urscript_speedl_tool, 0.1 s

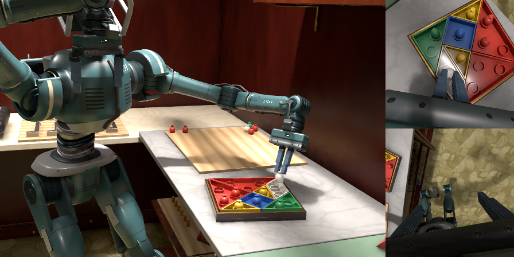R -221 201 1087, 0 100 0, -66 0 -75, 110. L 289 500 1344, -26 90 -34, -78 1 62, 11. Base. Camera 600, 1 27 96, 100 -3 0

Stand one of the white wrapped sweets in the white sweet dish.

speedl(in_tool([0.000, 0.000, 0.000, 0.00, 0.00, 0.00]), a=5) # right
rq_move(0) # right
speedl(in_tool([-0.013, -0.012, 0.070, -0.03, 0.00, 0.02]), a=5) # left
rq_move(254) # left
set_base([0.000, 0.000, 0.00])
